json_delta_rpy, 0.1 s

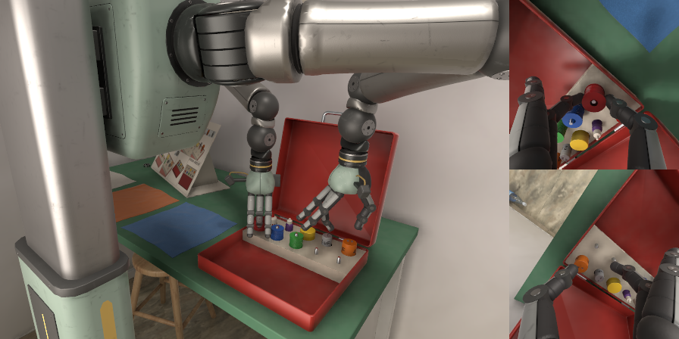R 349 -331 135, 0 0 -100, -70 71 0, 49, tips 0 -34 145, 23 101 131, 0 33 147, -23 101 131. L 341 -90 71, -1 -2 -100, 81 59 -2, 27, tips 0 24 145, 23 -84 143, 0 -21 146, -23 -84 143. Base. Camera -306 -568 481, 75 58 -31, 62 -79 2

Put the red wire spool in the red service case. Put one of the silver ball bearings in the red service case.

{"left": {"position": {"x": 0.3, "y": -0.1, "z": -2.0}, "grip": 0.10}}
